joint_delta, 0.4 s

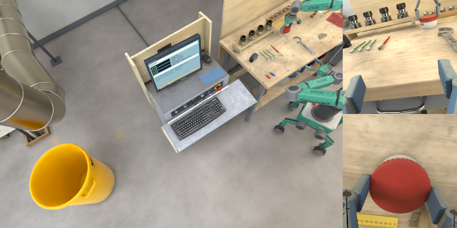R joints 121 4 17 51 -18 -72 37, 678 -246 143, 1 0 -100, 44 90 0, 75. L joints 68 11 76 142 -26 115 85, 359 -2 128, 95 -29 -8, -29 -96 0, 94. Torso joints 227. Base. Camera 471 1408 1545, 36 -27 -89, -79 -60 -14

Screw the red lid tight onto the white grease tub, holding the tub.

R497500500498500500499524 L500502499501500499501500 B500500500
